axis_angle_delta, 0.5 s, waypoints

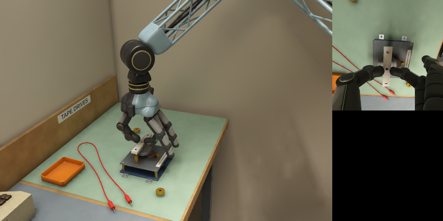R 728 0 83, 0 0 -100, -100 2 0, 12, tips 0 -20 158, 30 98 175, 0 15 161, -30 103 172. Camera 361 792 610, 31 -85 -43, -94 -33 -2

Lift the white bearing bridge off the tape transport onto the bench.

position: 0.1 -4.0 3.2; rotation: 0.00 0.19 -0.98 5.7; gripper: 0.0; thumb: 0.0 0.7 -0.4; index: 0.0 -0.4 0.1; middle: 0.0 -1.2 -0.6; ring: 0.0 -0.9 0.4
